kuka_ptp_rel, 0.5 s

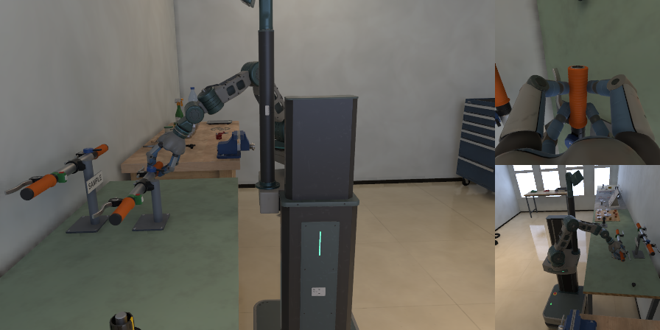R joints -27 -93 24 100 19 22 -119, 34 584 134, 0 60 -80, -69 -58 -44, 41, tips 0 -29 155, 31 0 156, 0 31 156, -28 0 156. Torso joints 587. Base. Camera -1316 206 496, 97 2 -26, 2 -100 -2

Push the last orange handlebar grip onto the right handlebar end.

PTP_REL {A1 3.42, A2 1.32, A3 -1.19, A4 1.85, A5 -3.12, A6 -1.82, A7 -2.58}
GRIP(25.1)
SET_base({forward -1.1, left 0.0, turn_left 0.39})
